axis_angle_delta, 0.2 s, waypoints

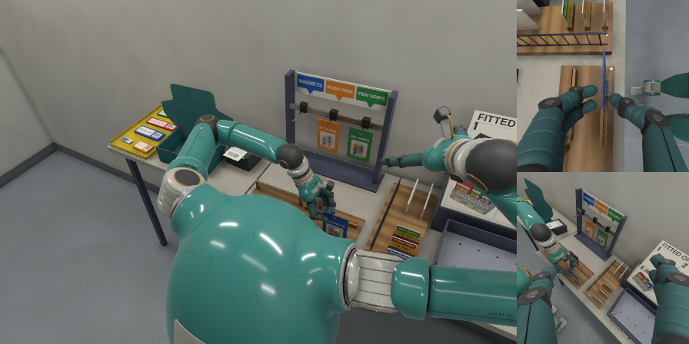R 270 -240 507, 72 44 -54, 64 -73 24, 126, tips 0 -75 146, 12 74 147, -12 74 147. L 339 -28 127, 10 -46 -88, -99 1 -12, 16, tips 0 18 145, 12 -16 147, -12 -16 146. Base. Camera -371 -276 983, 61 42 -67, 51 -86 -7

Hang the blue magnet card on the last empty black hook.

right position: 0.0 0.0 0.0
left position: 0.0 0.0 0.0; gripper: 0.8; thumb: 0.0 -0.4 0.0; index: 0.0 0.5 0.0; middle: 0.0 0.3 0.0
